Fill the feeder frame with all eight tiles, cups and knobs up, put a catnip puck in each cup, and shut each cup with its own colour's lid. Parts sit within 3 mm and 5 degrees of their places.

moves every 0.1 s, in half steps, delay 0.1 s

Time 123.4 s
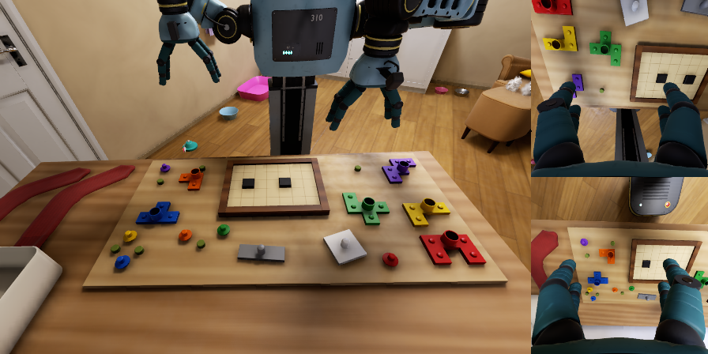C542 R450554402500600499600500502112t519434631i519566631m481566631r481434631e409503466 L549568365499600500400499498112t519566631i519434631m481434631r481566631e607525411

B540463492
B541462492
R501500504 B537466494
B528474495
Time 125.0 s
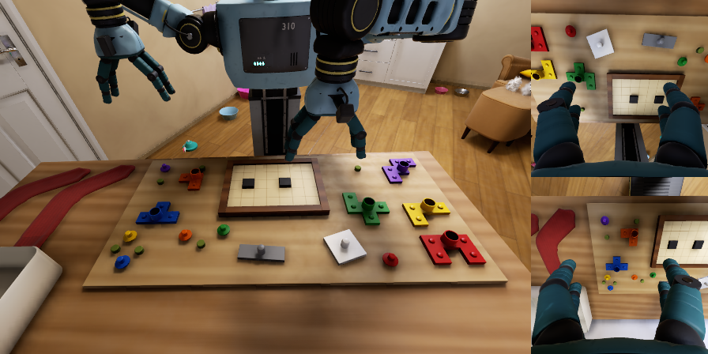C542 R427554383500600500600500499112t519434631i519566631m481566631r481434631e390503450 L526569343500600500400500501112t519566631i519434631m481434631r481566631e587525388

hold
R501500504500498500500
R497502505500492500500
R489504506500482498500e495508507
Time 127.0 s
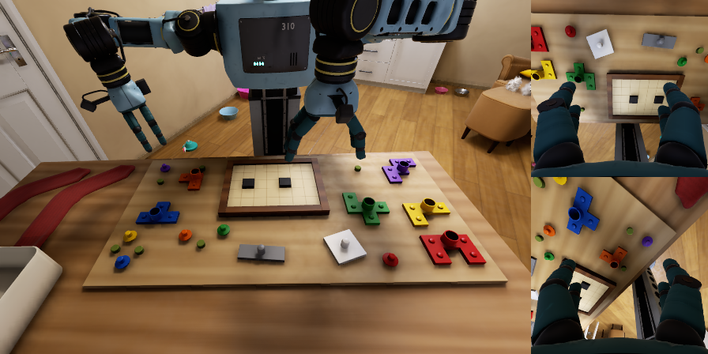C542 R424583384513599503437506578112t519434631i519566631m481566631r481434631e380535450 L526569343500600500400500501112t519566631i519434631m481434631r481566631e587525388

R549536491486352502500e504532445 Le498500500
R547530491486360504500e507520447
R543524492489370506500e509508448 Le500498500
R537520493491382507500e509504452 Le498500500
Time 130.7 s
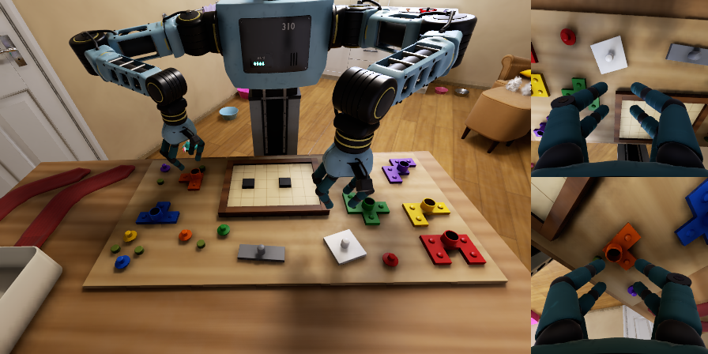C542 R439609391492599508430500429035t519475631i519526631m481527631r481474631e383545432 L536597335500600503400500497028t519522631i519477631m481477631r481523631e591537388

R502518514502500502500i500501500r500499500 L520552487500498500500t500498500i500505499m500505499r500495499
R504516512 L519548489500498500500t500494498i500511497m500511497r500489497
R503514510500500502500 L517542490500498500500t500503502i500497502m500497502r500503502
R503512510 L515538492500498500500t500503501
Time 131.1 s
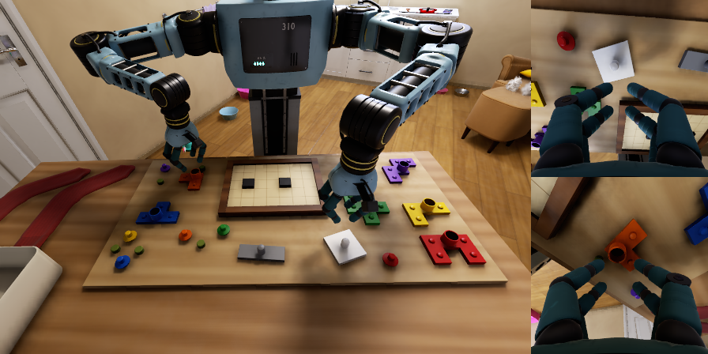C542 R439612392491599509430500429038t519473631i519527631m481527631r481473631e383546432 L540606333500600503400500496016t519517630i519485629m481485629r481515629e591541388

R501510508500500502500 L513532494500498500500r500506502
R501508506 L511528494
R501508504 L510524497i500499500m500499500
R502506502 L508520497
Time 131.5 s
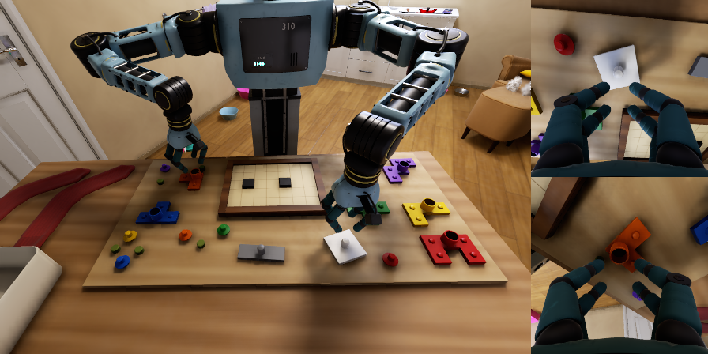C542 R439613393490599509430499429038t519473631i519527631m481527631r481473631e383546432 L541611331500600504400500495025t519520631i519479631m481479631r481520631e590544388

R502506502 L506518499
L506514499500498500500
L504512499
L502508502
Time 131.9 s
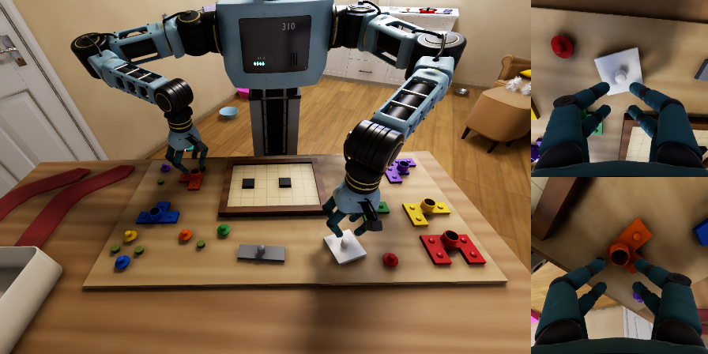C542 R439614393490599509430499429038t519473631i519527631m481527631r481473631e383547432 L542614331500600504400500494025t519520631i519479631m481479631r481521631e590545388

L500508502
hold
hold
hold
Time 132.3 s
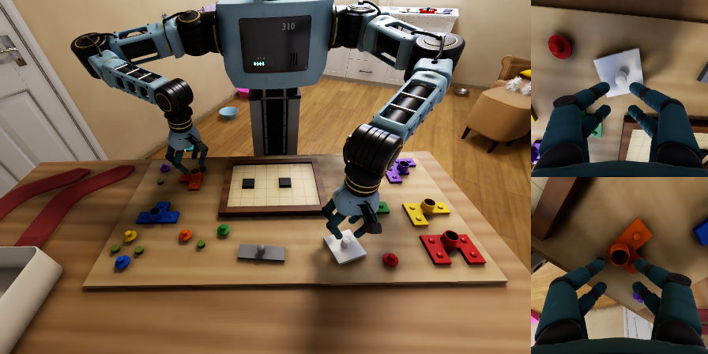C542 R439614393490599509430499429038t519473631i519527631m481527631r481473631e383547432 L542615331500600504400500494025t519520631i519479631m481479631r481521631e590546387

L502498502
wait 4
L503498504
hold
hold
hold
L500508502
L500516500500502500500
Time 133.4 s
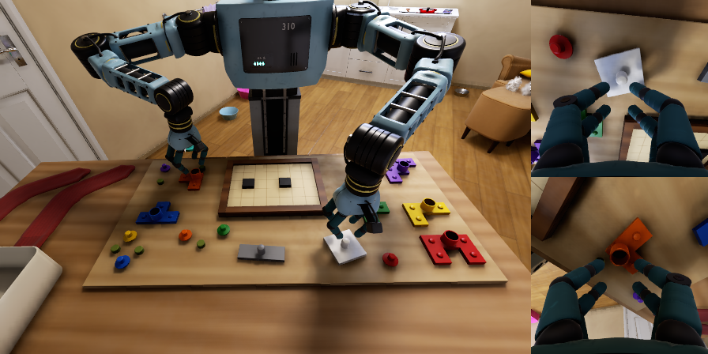C542 R439614393490599509430499429038t519473631i519527631m481527631r481473631e383547432 L542615331500600504400500494025t519520631i519479631m481479631r481521631e590546388

L498524500
L500526500
L500522502
L500516502
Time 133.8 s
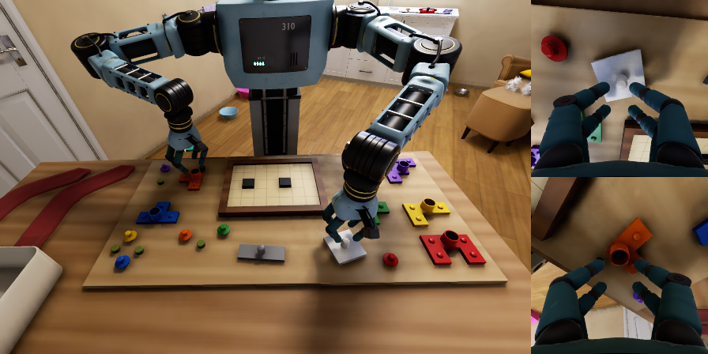C542 R439614393490599509430499429038t519473631i519527631m481527631r481473631e383547432 L542619331500600504400500495025t519520631i519479631m481479631r481521631e589548387

L500508502
hold
hold
hold
Lt500496500i500505500m500505500r500495500
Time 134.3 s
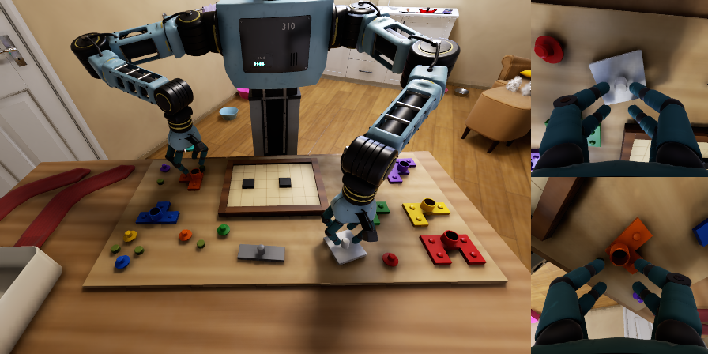C542 R439614393490599509430499429038t519473631i519527631m481527631r481473631e383547432 L542620331500600504400500495025t519520631i519479631m481479631r481521631e588548387

hold
Lt500496500i500505500m500505500r500495500
L503500504500502500500t500501500i500505500m500505500r500495500
Lt500499500i500503499m500503499r500498499
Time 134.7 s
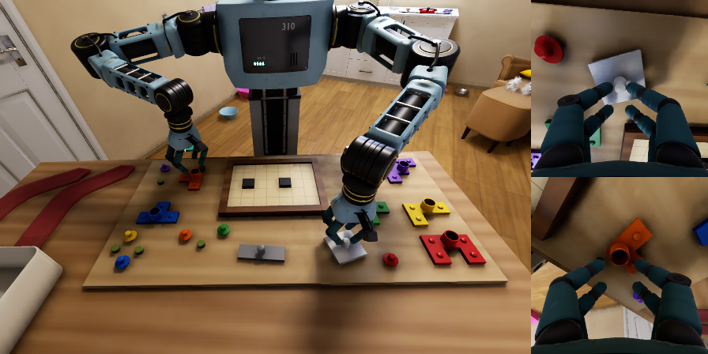C542 R439614393490599509430499429038t519473631i519527631m481527631r481473631e383547432 L542620331500600504400500495016t519517631i519484631m481485631r481515631e589548387

Lt500495498i500508497m500508497r500493497
Lt500490496i500513494m500512494r500488494
L500494502t500490496i500514493m500513494r500487494
L500478502t500490497i500515494
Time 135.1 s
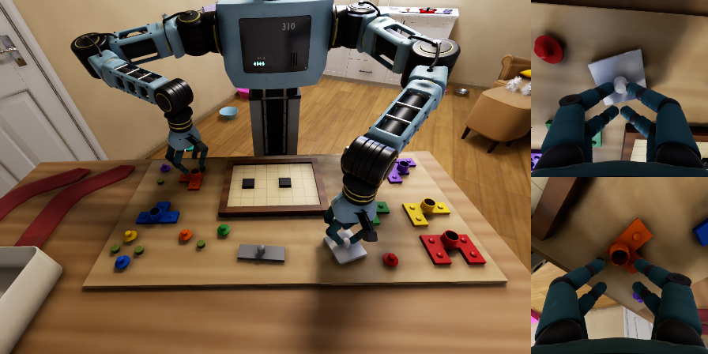C542 R439614393490599509430499429038t519473631i519527631m481527631r481473631e383547432 L542620331500600504400500496013t519515630i519487630m481494627r481507627e589548387

L499458504500498500500
L494448515500500500500m500506498r500494498
L482448531500504500500
L462462562500508500500
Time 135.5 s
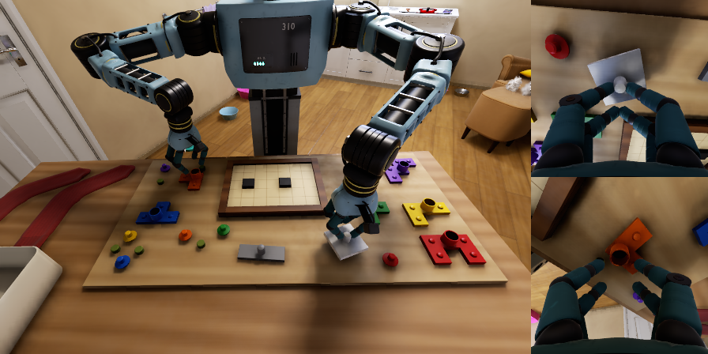C542 R439614393490599509430499429038t519473631i519527631m481527631r481473631e383547432 L541614332500600504400500496012t519515630i519486630m481494627r481506627e590546387

L442474591500512500500
L427488615500516500500
L423494626502518500500e504490501
L419498631502518500500
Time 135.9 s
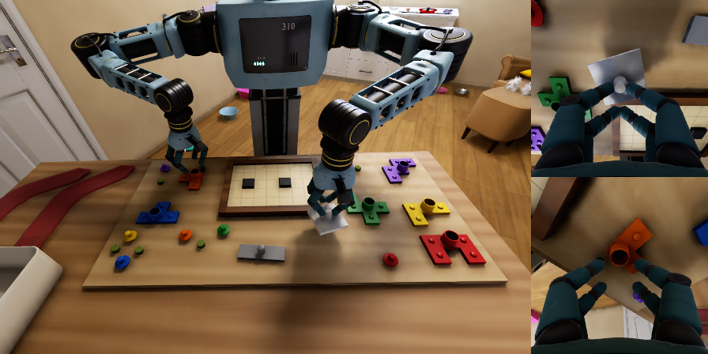C542 R439614393490599509430499429038t519473631i519527631m481527631r481473631e383547432 L530610349501600503400501504012t519515630i519486630m481494628r481506628e593543389

L418500633502518500500
L418500633502518500500
L418500633502518502500
L419500629502518502500
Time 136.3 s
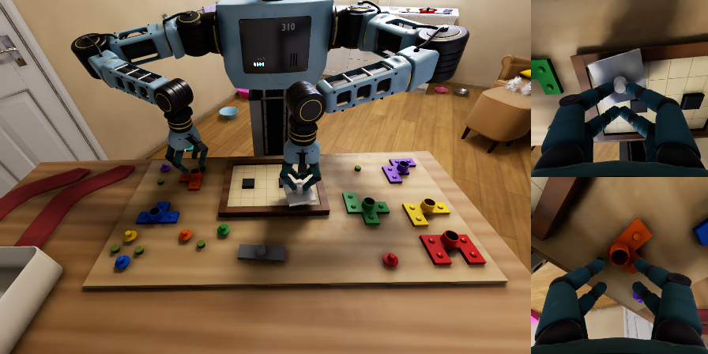C542 R439614393490599509430499429038t519473631i519527631m481527631r481473631e383547432 L516610370502600503401501514012t519515630i519486630m481494628r481506628e589542387

L423500624502518502500
L433500610502516500500
L443500595502514500500
L456502575502510500500
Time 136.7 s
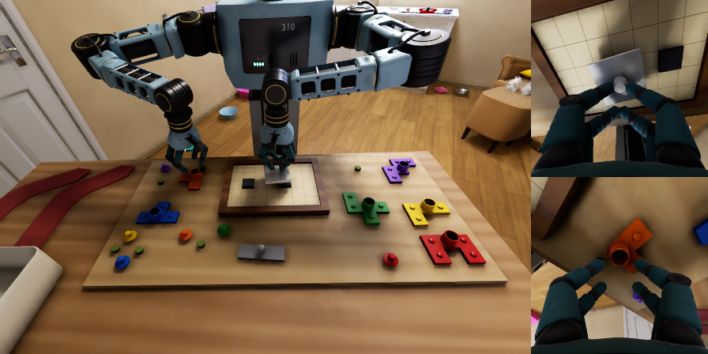C542 R439614393490599509430499429038t519473631i519527631m481527631r481473631e383547432 L504610389502600503403501524012t519515630i519486630m481494628r481506628e578543384

L467504555
L481508537500504502500
L491512520
L497510510
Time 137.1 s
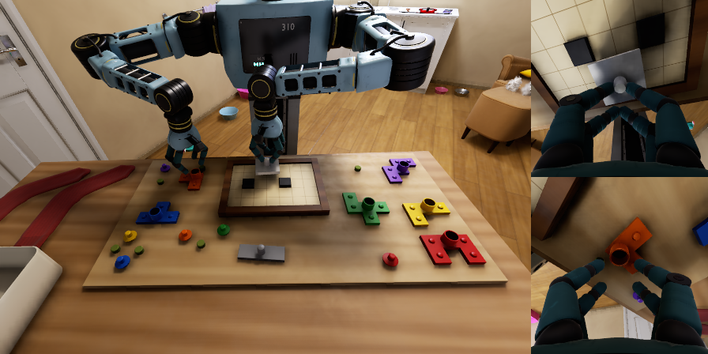C542 R439614393490599509430499429038t519473631i519527631m481527631r481473631e383547432 L499611396502600503404501527012t519515630i519486630m481494628r481506628e573544384

hold
L500500502
hold
hold
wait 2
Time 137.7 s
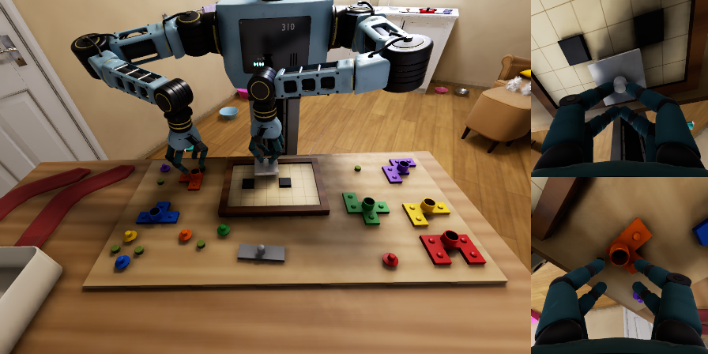C542 R439614393490599509430499429038t519473631i519527631m481527631r481473631e383547432 L499612396502600503404501527012t519515630i519486630m481494628r481506628e573545384

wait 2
L502504502500504500500
L504510501500508500500
L504516501
L502520502
L502522502
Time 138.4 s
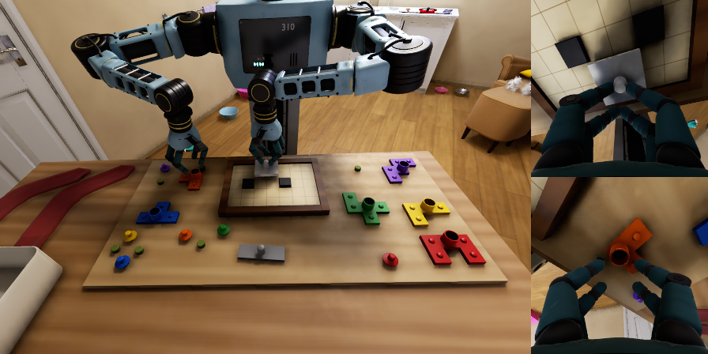C542 R439614393490599509430499429038t519473631i519527631m481527631r481473631e383547432 L499615396502600504405501530012t519515630i519486630m481494628r481506628e573546384

L501520504
hold
hold
hold
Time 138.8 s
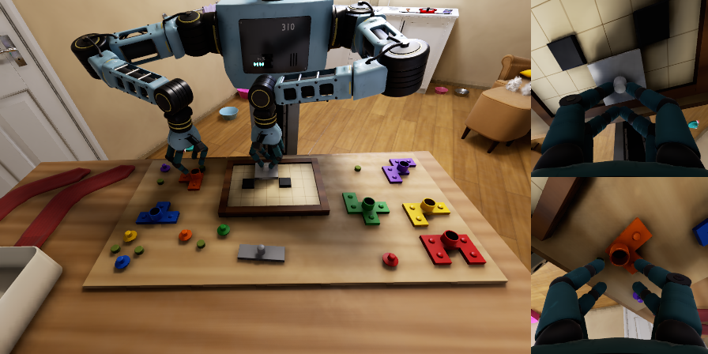C542 R439614393490599509430499429038t519473631i519527631m481527631r481473631e383547432 L499617396502600503405501530013t519515630i519486631m481494628r481507628e572547384

L502502502t500493498i500511496m500505498r500495498
Lt500498499i500504498m500502499r500498499
Lt500501500i500499500m500499500r500501500
L502500502500498500500t500503500i500497500m500497500r500503500
Lt500505500i500495500m500495500r500505500
L502496502t500513500i500487500m500484502r500515502
L502480502t500509500i500489500m500484502r500516502
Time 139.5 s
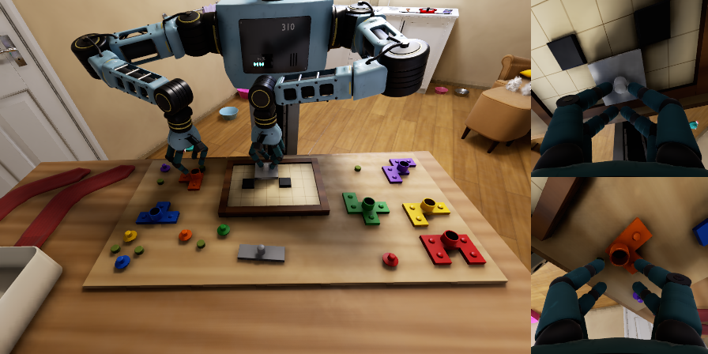C542 R439614393490599509430499429038t519473631i519527631m481527631r481473631e383547432 L499617396502600503404501529026t519522631i519480631m481487629r481513628e572547384

L504462501500502500500i500493500m500487502r500513502
L520454495500496500500m500492501r500508501
L540458486500488500500r500504501
L579472471500476500500t500500501
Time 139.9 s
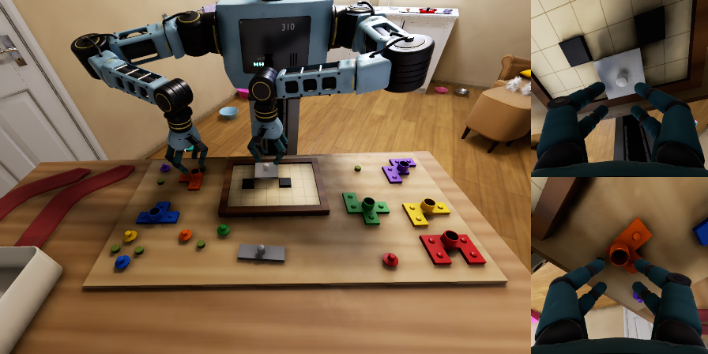C542 R439614393490599509430500429038t519473631i519527631m481527631r481473631e383547432 L501611396502600503404501527038t519527630i519473631m481474630r481526630e576544384

L611482458500466500500
L634492449500460500500e631484542
L644498445502456500500e637486557
L645500443502456500500r500501500
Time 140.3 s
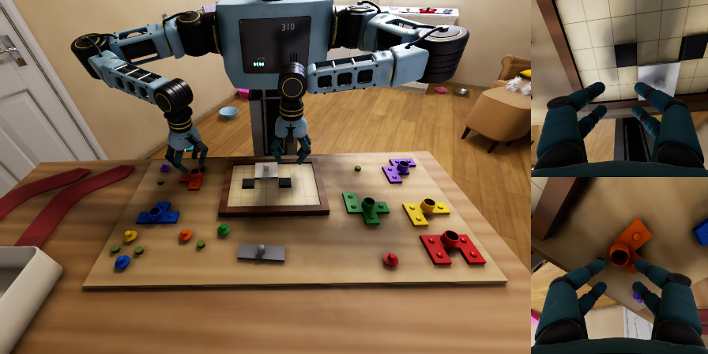C542 R439614393490599509430500429038t519473631i519527631m481527631r481473631e383547432 L521609388500600504400500507038t519527631i519473631m481474631r481526631e597542390

L645500443500456498500
L645500443500456498500
L647500441500456498500
L647500441500456498500
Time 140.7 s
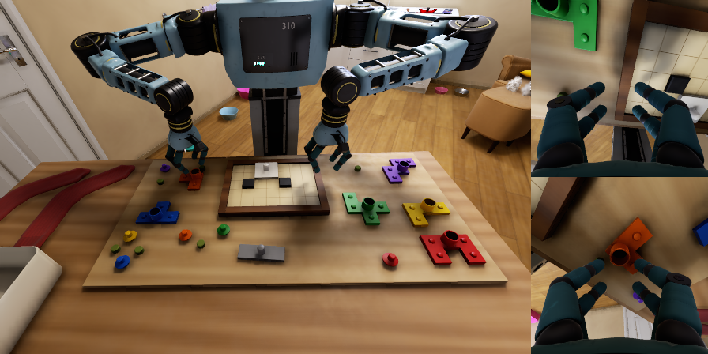C542 R439614393490599509430500429038t519473631i519527631m481527631r481473631e383546432 L545609378498600504402499482038t519527631i519473631m481474631r481527631e616541404

L647500441500456498500
L647502441500456498500
L647502441500454498500
L647502439500456498500
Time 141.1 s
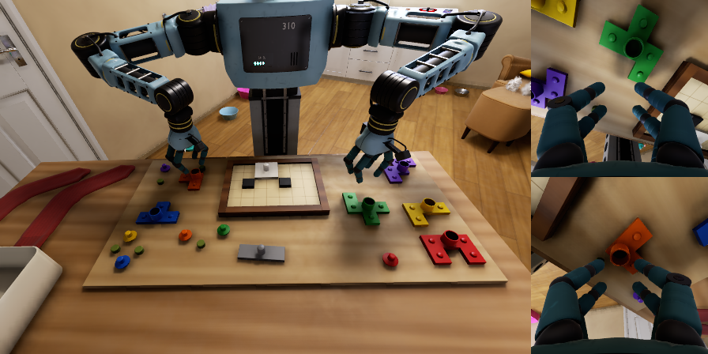C542 R439614393490599509430499429038t519473631i519527631m481527631r481473631e383546432 L569609368497600504410499457038t519527631i519473631m481474631r481527631e626541418

L643500441500456498500
L628504448500462498500
L609510456500466498500e508496511
L582520466500474498500
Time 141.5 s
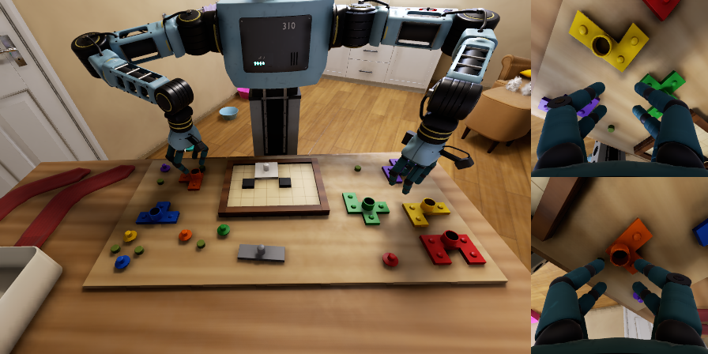C542 R439614393490599509430499429038t519473631i519527631m481527631r481473631e383547432 L591610359496600504422499438038t519527631i519473631m481474631r481527631e629541423

L557526476500480498500
L532528485500488498500
L515524494498492498500
L504516499
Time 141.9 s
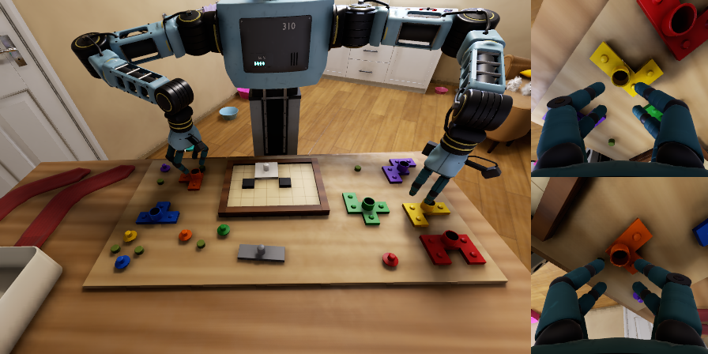C542 R439614393490599509430499429038t519473631i519527631m481527631r481473631e383547432 L599614356496600504428500431038t519527631i519473631m481474631r481527631e629542423

L500508502498498498500
hold
hold
hold
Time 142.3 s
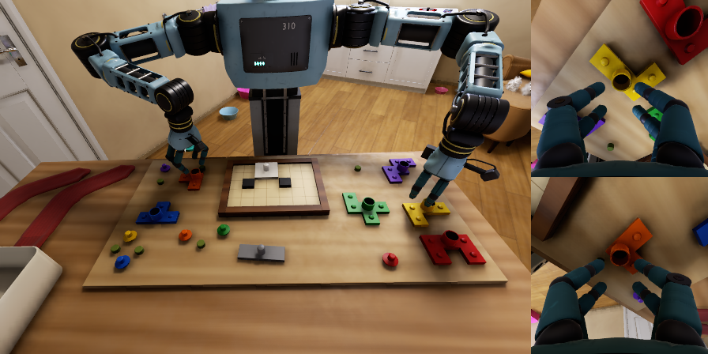C542 R439614393490599509430499429038t519473631i519527631m481527631r481473631e383547432 L599615356497600503429500430038t519527631i519473631m481474631r481527631e629542423

hold
hold
L498498502
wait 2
L498506500
L498514498
L498522498
L498522498
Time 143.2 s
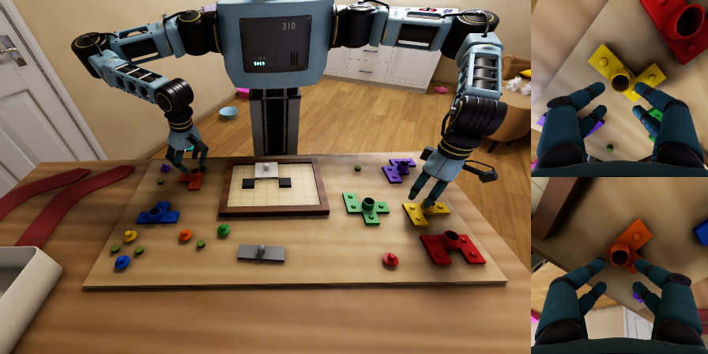C542 R439614393490599509430499429038t519473631i519527631m481527631r481473631e383547432 L598617355497600503429500430038t519527631i519473631m481474631r481527631e628542422

L498518500
L500512502
L500508502
hold
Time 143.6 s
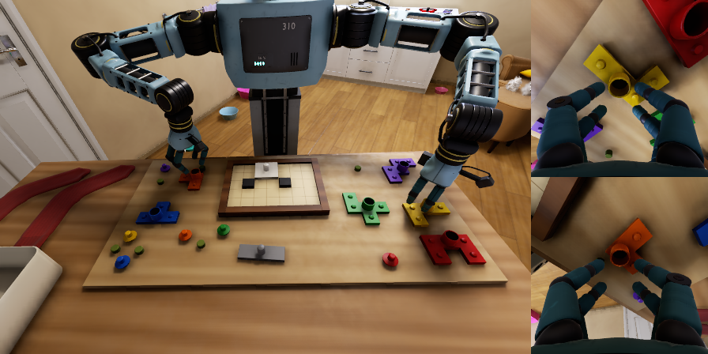C542 R439614393490599509430499429038t519473631i519527631m481527631r481473631e383547432 L598620355497600503428500430038t519527631i519473631m481474631r481527631e628543421

hold
hold
hold
Lt500488499i500511500m500511500r500489500
hold
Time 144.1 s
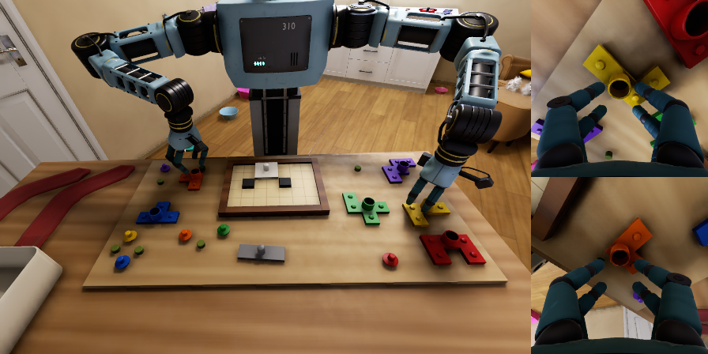C542 R439614393490599509430499429038t519473631i519527631m481527631r481473631e383547432 L598620355497600503428500430033t519524631i519475631m481475631r481525631e628543421

L500498502500502500500t500497499i500505500m500504500r500495500
Lt500498499i500505498m500502499r500497499
Lt500494497i500511496m500507497r500493497
Lt500490496i500515494m500512495r500488495
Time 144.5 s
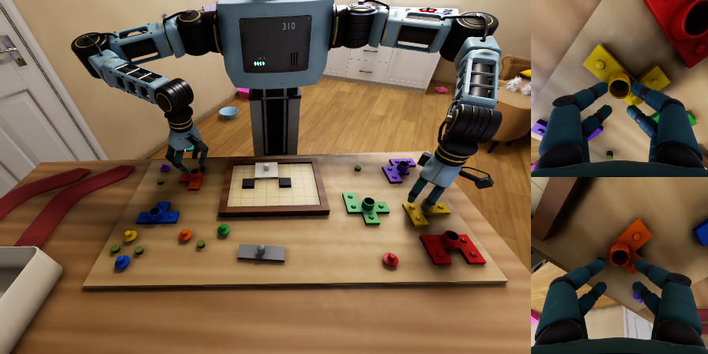C542 R439614393490599509430499429038t519473631i519527631m481527631r481473631e383547432 L598620355497600503428500431026t519521631i519479631m481483630r481517630e628543421

L500498502500502500500i500514495
L500494502t500489497i500516494m500508497r500492497
L498474502500500500500i500516495m500504499r500496499
L498452502m500502500
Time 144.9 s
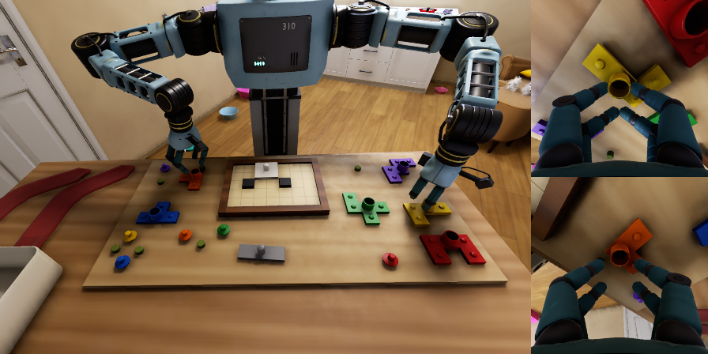C542 R439614393490599509430499429038t519473631i519527631m481527631r481473631e383547432 L598620355497600503427500431024t519520630i519479631m481493626r481507626e628543421

L492438503500508500500
L485440506500522500500
L467454511500546500500
L448470515500568500500
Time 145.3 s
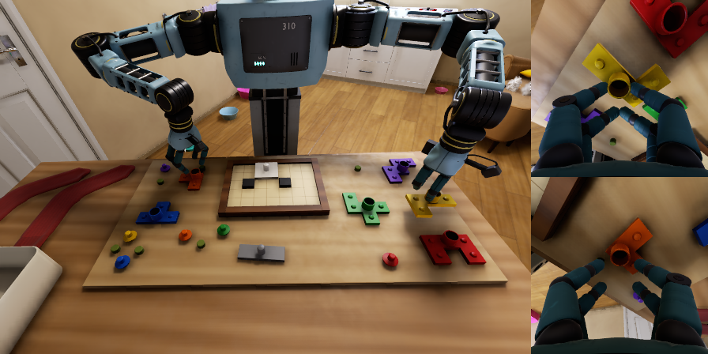C542 R439614393490599509430499429038t519473631i519527631m481527631r481473631e383547432 L596610356497600503421500439024t519520630i519479631m481493626r481507627e629541423

L435486515502584500500
L430492516500590500500e486494470
L427498514500592500500e481496464
L427498512500592500500e481494466
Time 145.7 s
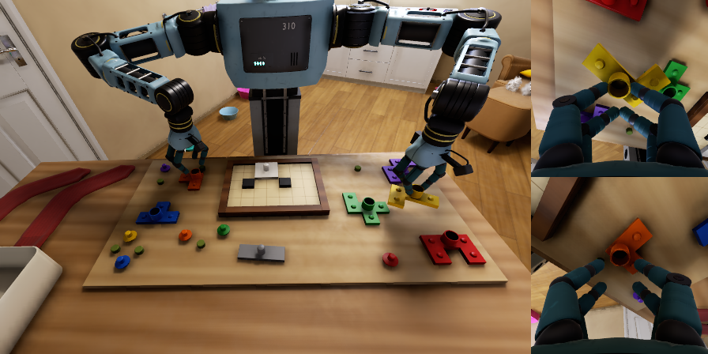C542 R439614393490599509430499429038t519473631i519527631m481527631r481473631e383547432 L587608357499600504402500478024t519519630i519479631m481493627r481507627e627541420

L429498510500592500500e477498463
L429498510500592500500e474498461
L428498508500592500500e472498460
L428500506500592502500e470500460
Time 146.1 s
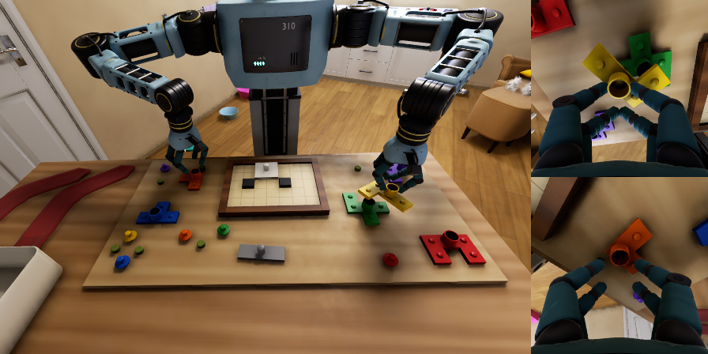C542 R439614393490599509430499429038t519473631i519527631m481527631r481473631e383547432 L573608359502600504407501538024t519519630i519479631m481493627r481507627e623540413

L426498502500592502500e466498456
L426498502500592502500
L423498501500592500500
L423500499500592500500i500517493
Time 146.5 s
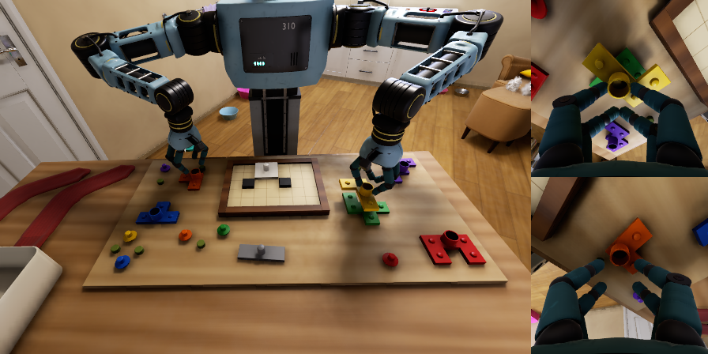C542 R439614393490599509430499429038t519473631i519527631m481527631r481473631e383547432 L561608359504600502440500580024t519519630i519479631m481493627r481507627e617540405

L421500497500592500500
L419498497500592502500
L417498498500592502500
L415498498500592502500
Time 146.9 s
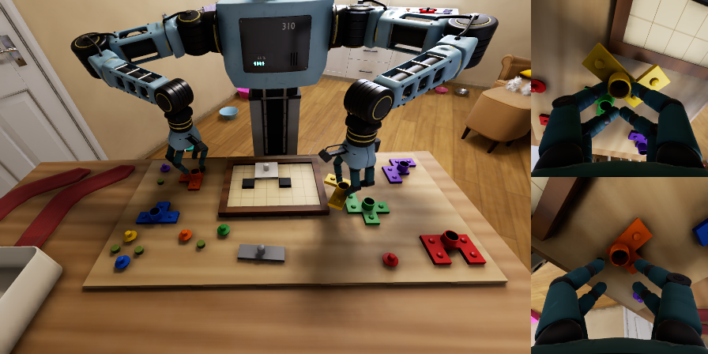C542 R439614393490599509430499429038t519473631i519527631m481527631r481473631e383547432 L547608358505600500489500599024t519520630i519479630m481493627r481507627e609540398

L415500498498592502500e442498460
L415500498498590502500e438498464
L419502497498586502500e439498466
L425504498500578500500
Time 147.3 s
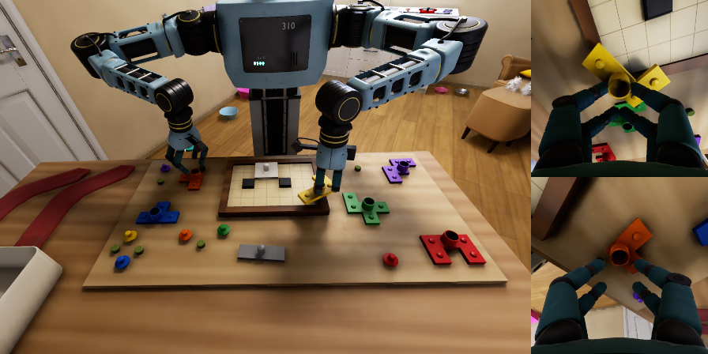C542 R439614393490599509430499429038t519473631i519527631m481527631r481473631e383547432 L533608357504600498541500591024t519520630i519479630m481493627r481507627e598540391

L437510499500564500500
L452514501500552500500
L472518502498534502500
L488518502498522502500
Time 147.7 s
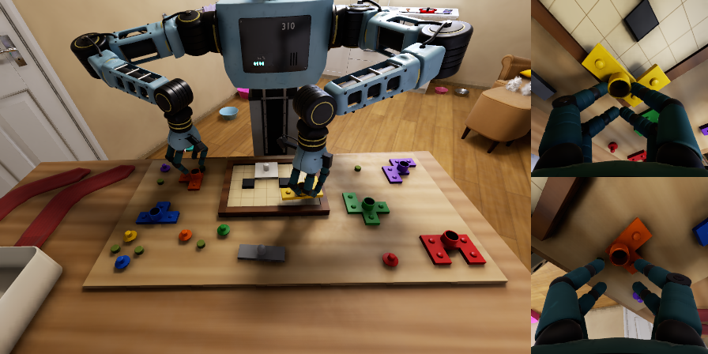C542 R439614393490599509430499429038t519473631i519527631m481527631r481473631e383547432 L523610356503600497569500573024t519520630i519479630m481493627r481507627e591541388

hold
L500506502
hold
hold
